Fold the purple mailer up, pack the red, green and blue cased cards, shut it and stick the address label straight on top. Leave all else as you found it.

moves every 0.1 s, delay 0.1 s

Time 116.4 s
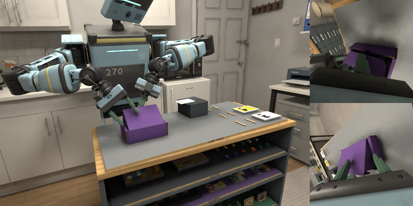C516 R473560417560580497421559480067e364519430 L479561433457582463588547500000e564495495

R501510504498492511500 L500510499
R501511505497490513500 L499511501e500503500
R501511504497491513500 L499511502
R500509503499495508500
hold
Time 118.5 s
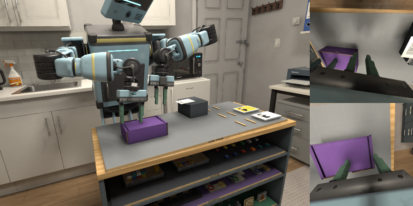C516 R473566419494598481411486457068e400506424 L503559452490598480597514519026e569482503

R498479497504495500460 L519501516516492475500e471480472
R497477490511487496460 L523499520519490469500e462477467
R495483485519479493460 L523497521519490468500e458482467
R495488481522475490460 L524496522519489467500
R496489482521475488464 L525495522518489467500
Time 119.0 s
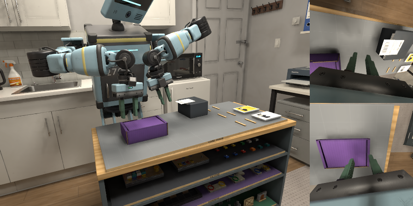C516 R471557415503600500423503436028e392504423 L514559460538592509587461529026e551473488

R496492485517479489500 L522496521514491472500
R497493488512484491500 L518496517510493478500
R499496494507490494500 L511497510505496487500
hold
hold
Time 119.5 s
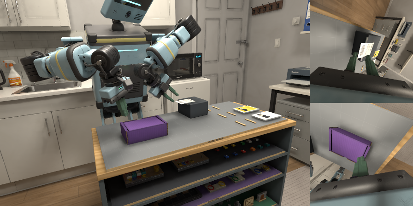C516 R470553409516595525447530421000e390507423 L523557468567568530561426528026e541474482

hold
L507508505501501500500
L515515509
L517516509
L513513507
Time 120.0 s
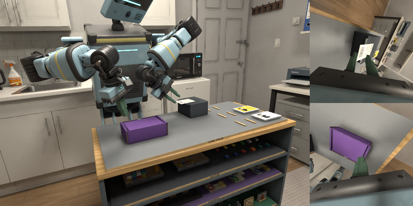C516 R470553409516595525448530420000e390507423 L527561471568567530561426527026e544477483

L507505504e505500503
L503498502e501495502
L501495500
L501496501500500500484
L501499501
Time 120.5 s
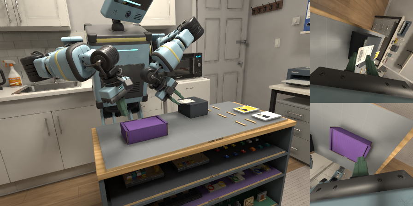C516 R470553409516595525447530420000e390507424 L530562472568567530561426527026e545476484

L502503501501500500479
hold
hold
L502502500
L502499501
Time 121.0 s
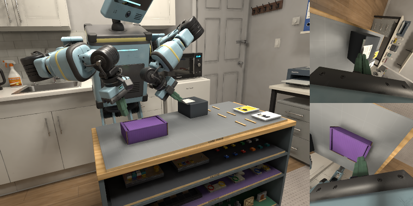C516 R470553409516595525447530420000e390507424 L530561472568566531561425527000e545476484

L503495501
L505490502
L507484503
R500500500 L506479503
L505475503
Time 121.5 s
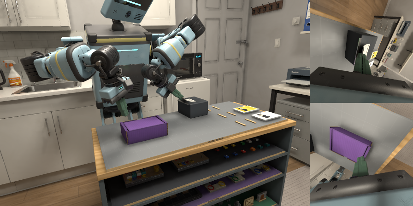C516 R470553409516595525447530420000e390507424 L532557473568567531561426527000e548473486

L502476499500503501500
L487486483501515505500e493488500
L471499465502528510500e483495490
L462504456501536510500e480498487
L461505455498538508500e482498489
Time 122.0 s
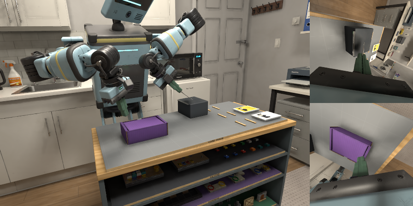C516 R470553409516595525447530420000e390507423 L525549464567573513573432507000e544466487

L461505455496539506500
L461504456495540504500
L460503456495540501500
L460503456494539499500e482498491
L459502455493538496500
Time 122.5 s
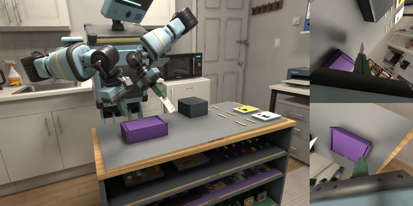C516 R470553409516595525447530420000e390507423 L503551441552577463565436458000e535466482

L459501456492538493500
L465502463494532492500
L472501472495524492500
L485501484497513495500e488500496
L495501495
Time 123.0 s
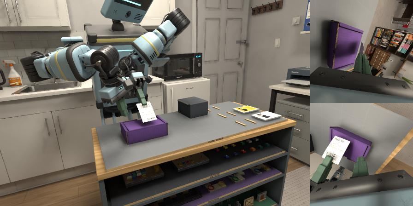C516 R470553409516595525447530420000e390507423 L485551423530566432527425439000e526467479

hold
L501499500
hold
L500500500
L499505501
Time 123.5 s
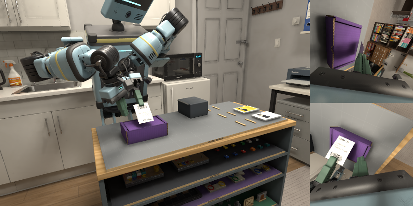C516 R470553409516595525447530420000e390507423 L484551422530566431526425439000e525467479

L498515504499501500500
R506502502 L498521506
R517506506 L497520508
R529510510e526501503 L497517508
R539513514e535501506 L497516507
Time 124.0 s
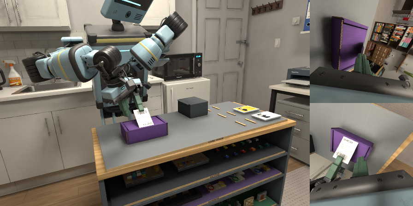C516 R473554409516595525447530420000e393507424 L483558424529565430525424440000e524472477

R537517513 L498513505
R525523509 L499509502
R511525503499501500500 L499506501
R504520501
R500513501500500500500
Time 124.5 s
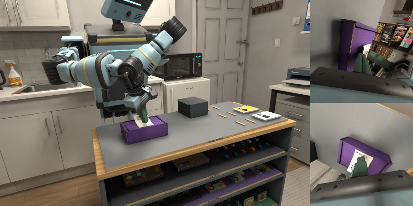C516 R488564414516596525447529420000e407511426 L483565427529565430525424440000e523476475

R500508500
hold
hold
hold
R500506500 L500499500501501500510
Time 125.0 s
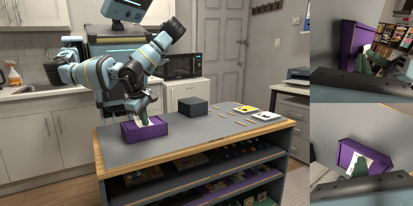C516 R488566414516596525447529421000e407512427 L482565427529565430525424440000e523476475

R500505500
L500499499500500500500
hold
hold
L501500500
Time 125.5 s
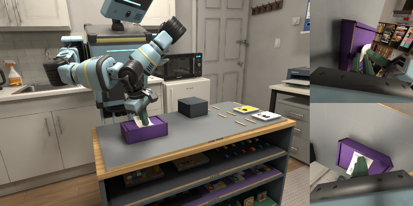C516 R488566414516596525447529420000e407512427 L482565427529565430525424440010e523476475

L501501504
R500504501 L503502510
R499497502 L511499519
R498491505 L521494526500501502540e521487510
R495490512 L531487524502505509540e543476524
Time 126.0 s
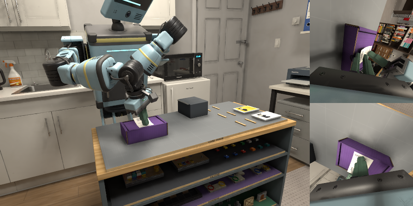C516 R488565414516596525447529420000e406512426 L486564433529566430525425439010e527474477

R492495517 L536483519505509516540e564469541
R493504514e492501498 L537481516507511520540e574473557
R497512507 L536482516508511522540e571480567
R499513502 L533483515507511520540e561488569
R499507501 L527485513506509517540e543495559
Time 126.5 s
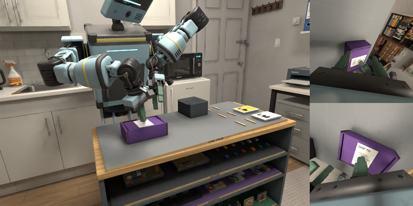C516 R485566420516596525447529421000e402513426 L505555442495577436535442427077e563462505

L522488511506508514500e529496548
L520490510506507512500e518494539
R499503501 L519489509505506511500e510491532
R499500502 L515491507504505509500e509496526
R498496502 L512492505503504507500e510504521
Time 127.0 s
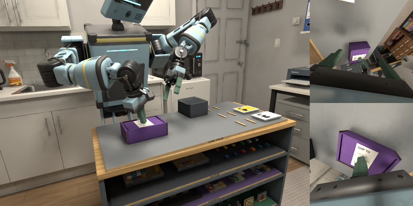C516 R485566420516596524447529420000e402513426 L516549448468578447537459417110e574459526

R498494503 L511493505503504506500e512510520
R499491502 L511493505502504506500
R497494508 L507497506502503505500
R494497515 L503498503
R493505516
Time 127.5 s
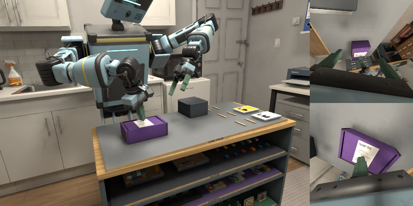C516 R484563424516596525447529420000e400512425 L522545450457577452537466413110e580466534

R494515509
R498515503500500500500
R500508501
hold
hold
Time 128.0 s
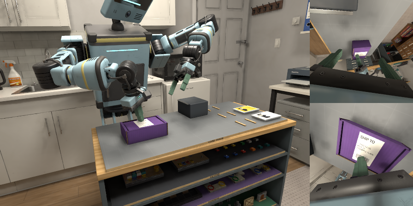C516 R482567427516596524447529420000e398514425 L521545450458577452536466413110e580466534

R501502500500500500540
R500489500500500500540
R495475496500500501540
R479467489500500500540
R461469482500500500540e464482494
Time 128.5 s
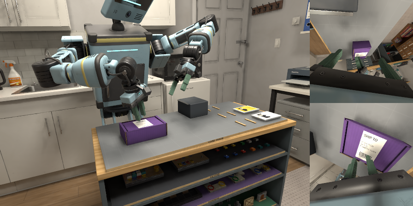C516 R482562427516596525447529420034e397512425 L522545450458577452536466413110e580466534

R450474477500500500540e454484496
R447478476501500500540e453488499
R446481475501500500532e454491503
R447481476e457491505
R455483480e465491506
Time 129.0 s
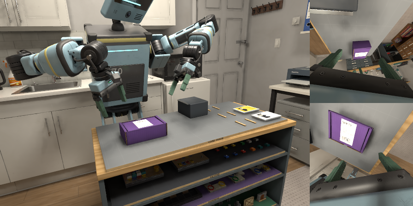C516 R453547415516596524447529420110e370503425 L522545450458577452536466413110e580466534

R465489485
R481493491
hold
hold
R501500500
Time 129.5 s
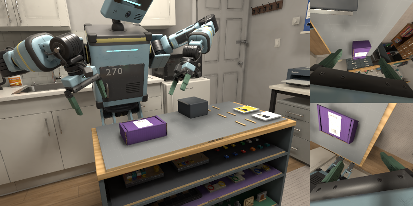C516 R441543410516596525447529420110e363502427 L522545450458577452536466413110e580466534

hold
hold
hold
hold
hold
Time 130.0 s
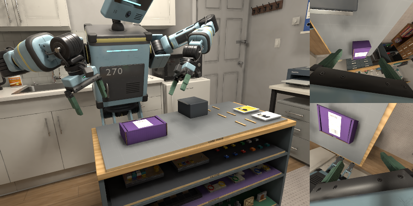C516 R441543410516596525447529420110e363502427 L522545450458577452536466413110e580466534

hold
hold
hold
hold
hold
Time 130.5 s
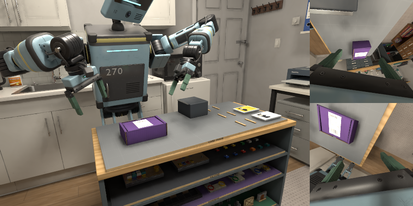C516 R441543410516596525447529420110e363502427 L522545450458577452536466413110e580466534

done
